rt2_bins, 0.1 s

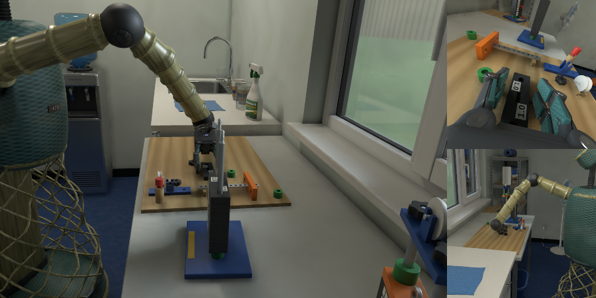R 763 30 43, 36 -82 -45, -92 -40 -1, 58. Base. Camera 1065 -972 494, -23 91 -35, 97 26 4

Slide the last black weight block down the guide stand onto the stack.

0 128 128 128 129 129 128 192 128 128 128
